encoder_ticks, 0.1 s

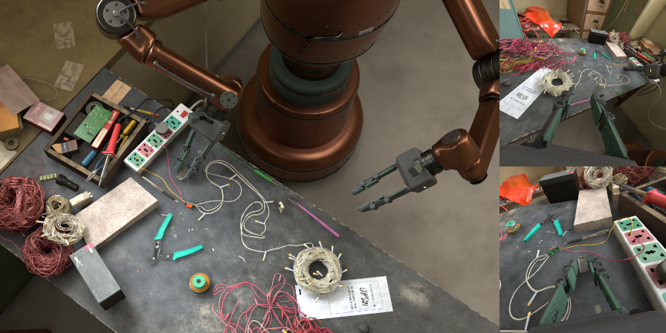R joints 38 89 -59 135 -158 88 116, 458 -493 23, 53 -56 -64, -73 -68 0, 27. L joints 61 35 -38 75 -83 62 -49, 680 -52 175, 13 -81 -57, -99 -16 0, 38. Torso joints 305. Camera 1213 -481 1686, -40 9 -91, 17 99 3
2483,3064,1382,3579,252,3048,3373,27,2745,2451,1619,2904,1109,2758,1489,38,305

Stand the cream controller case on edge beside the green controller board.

2482,3065,1382,3579,252,3048,3373,0,2745,2451,1619,2904,1109,2758,1489,38,305
